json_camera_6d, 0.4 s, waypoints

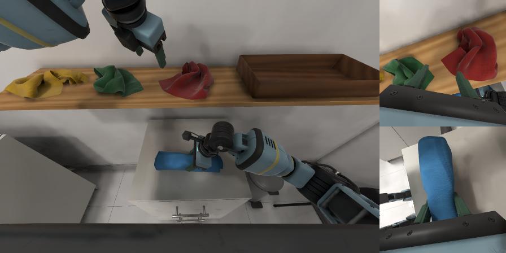R -2 147 524, -47 56 68, 6 -75 66, 47. L -110 -198 361, 1 12 99, 86 50 -7, 67. Base. Head 0 49. Camera 1323, 0 -66 -75
{"right": {"position": [-0.002, 0.147, 0.524], "rotation": [-0.879, -0.349, -0.324, 0.056, -0.750, 0.659], "gripper": 0.047}, "left": {"position": [-0.110, -0.198, 0.361], "rotation": [0.503, -0.859, 0.101, 0.864, 0.498, -0.068], "gripper": 0.067}, "base": [0.000, 0.000, 0.000], "head": [0.002, 0.851]}

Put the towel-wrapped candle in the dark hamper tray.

{"right": {"position": [0.032, 0.115, 0.479], "rotation": [-0.880, -0.314, -0.356, 0.044, -0.800, 0.598], "gripper": 0.040}, "left": {"position": [-0.111, -0.197, 0.361], "rotation": [0.503, -0.859, 0.101, 0.864, 0.498, -0.068], "gripper": 0.067}, "base": [0.000, 0.000, 0.000], "head": [0.002, 0.849]}
